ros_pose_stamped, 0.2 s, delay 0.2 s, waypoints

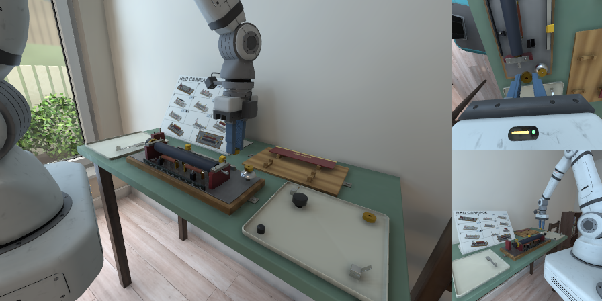R 478 -33 129, 0 -1 -100, 96 27 0, 23. Base. Camera 179 -402 307, 55 75 -37, 81 -58 4
pose: {position: {x: 0.4778, y: -0.0325, z: 0.1294}, orientation: {x: 0.604, y: 0.797, z: -0.005, w: 0.005}}
gripper: {position: 0.0231}
base: {forward: 0.0000, left: 0.0000, turn_left: 0.000}

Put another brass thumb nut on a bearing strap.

pose: {position: {x: 0.4703, y: -0.0051, z: 0.1154}, orientation: {x: 0.481, y: 0.877, z: -0.005, w: 0.001}}
gripper: {position: 0.0003}
base: {forward: -0.0004, left: 0.0000, turn_left: 0.000}
